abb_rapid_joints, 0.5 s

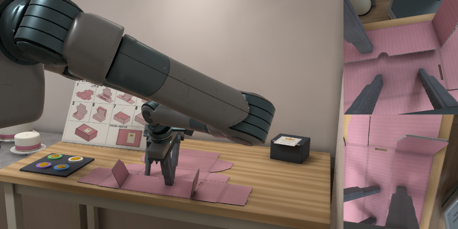R joints 59 35 -90 118 41 -76 -26, 537 -97 31, 33 13 -94, -87 -35 -35, 0. L joints 73 10 -99 68 97 -75 78, 581 -14 18, -29 -12 -95, -38 93 0, 76. Torso joints 767. Base. Camera -368 -933 529, 72 66 -23, 67 -74 0
T_ROB_R: MoveAbsJ [59.3,35.4,-90.5,117.6,40.7,-76.1,-25.7], vmax, fine, tool0;
T_ROB_R: g_MoveTo 0.0;
T_ROB_L: MoveAbsJ [72.6,10.1,-99.2,68.3,97.1,-75.5,78.4], vmax, fine, tool0;
T_ROB_L: g_MoveTo 76.3;
Set_torso [767.3];
Set_base [0.0,0.0,0.0];

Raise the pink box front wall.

T_ROB_R: MoveAbsJ [62.4,36.7,-89.4,122.7,49.9,-82.4,-25.0], vmax, fine, tool0;
T_ROB_L: MoveAbsJ [71.8,10.0,-99.5,67.9,96.9,-74.9,78.1], vmax, fine, tool0;
T_ROB_L: g_MoveTo 76.4;
Set_torso [766.1];
Set_base [-0.1,-0.1,0.0];
